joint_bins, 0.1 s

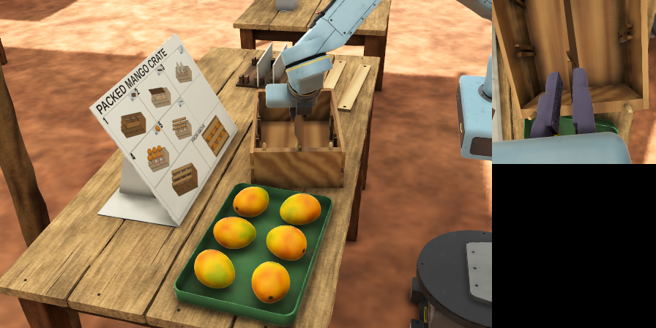R joints -37 53 12 73 -66 93 -70, 544 336 161, 14 -52 -84, -97 -26 0, 13. Torso joints 531. Camera 348 1374 708, 25 -80 -54, -96 -28 -4

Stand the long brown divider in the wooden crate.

136 124 136 136 137 111 136 46 128
